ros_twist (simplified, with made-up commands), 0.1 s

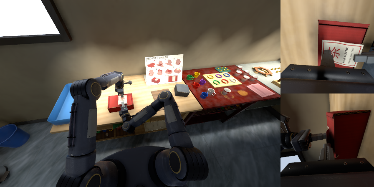R 523 66 93, 98 17 -10, -10 0 -99, 0. L 612 69 88, 0 0 -100, -100 -2 0, 0. Base. Head -9 49. Camera 50 -11 742, 65 -10 -75, -15 -99 0

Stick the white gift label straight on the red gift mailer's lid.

right_twist: {linear: {x: 0.004, y: -0.010, z: 0.010}, angular: {x: 0.00, y: 0.00, z: 0.00}}
right_gripper: {position: 0.013}
left_twist: {linear: {x: 0.000, y: 0.000, z: 0.000}, angular: {x: 0.00, y: 0.00, z: 0.00}}
left_gripper: {position: 0.000}
cmd_vel: {linear: {x: 0.000, y: 0.000}, angular: {z: 0.00}}
head: {pan: 0.00, tilt: 0.00}
